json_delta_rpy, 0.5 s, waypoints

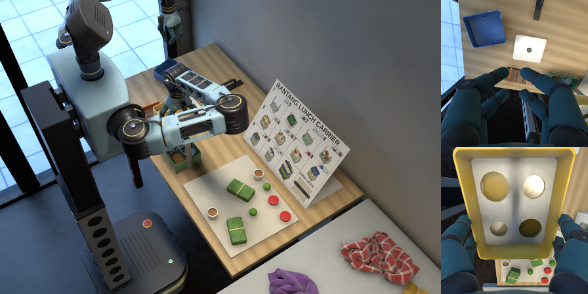R 314 -4 1052, 0 8 -100, 100 1 0, 112, tips 19 -66 130, 19 66 130, -19 66 130, -19 -66 130. L 464 305 1145, 0 0 -100, 17 -99 0, 15, tips 19 15 131, 19 -15 131, -19 -15 131, -19 15 131. Base. Camera -182 -1055 2312, 34 53 -78, 84 -54 0

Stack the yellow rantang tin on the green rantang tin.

{"right": {"position": {"x": -0.3, "y": -2.2, "z": -13.0}, "rotation": {"roll": -0.2, "pitch": 0.2, "yaw": 0.0}, "grip": 0.90, "thumb": {"thumb_x": 0.0, "thumb_y": 15.2, "thumb_z": 4.0}, "index": {"index_x": 0.0, "index_y": -23.1, "index_z": 5.0}, "middle": {"middle_x": 0.0, "middle_y": -24.1, "middle_z": 5.1}, "ring": {"ring_x": 0.0, "ring_y": 22.3, "ring_z": 5.1}}, "left": {"position": {"x": -0.1, "y": -0.4, "z": 0.2}, "rotation": {"roll": 0.1, "pitch": 0.0, "yaw": 0.0}, "thumb": {"thumb_x": 0.0, "thumb_y": 0.6, "thumb_z": 0.0}, "index": {"index_x": 0.0, "index_y": 0.1, "index_z": 0.0}, "middle": {"middle_x": 0.0, "middle_y": 0.0, "middle_z": 0.1}, "ring": {"ring_x": 0.0, "ring_y": 0.1, "ring_z": 0.0}}}
